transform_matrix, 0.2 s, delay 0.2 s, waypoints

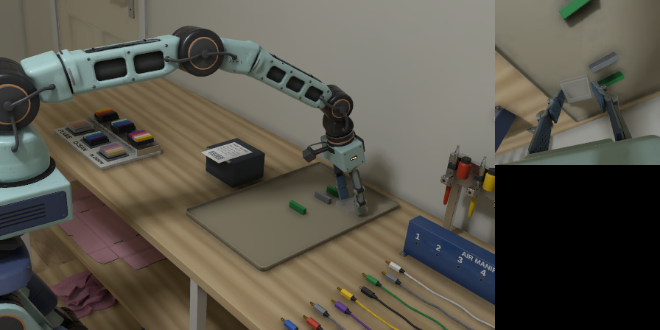R 783 -160 791, 31 -6 -95, 19 98 -1, 64. Base. Camera -224 -1047 1533, 54 71 -45, 81 -58 6
matrix: -0.933 0.189 0.306 0.783 0.178 0.982 -0.065 -0.160 -0.312 -0.006 -0.950 0.791; gripper: 0.064
base: 0.000 0.000 0.000

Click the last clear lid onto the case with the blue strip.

matrix: -0.933 0.198 0.301 0.783 0.188 0.980 -0.062 -0.160 -0.307 -0.002 -0.952 0.792; gripper: 0.047
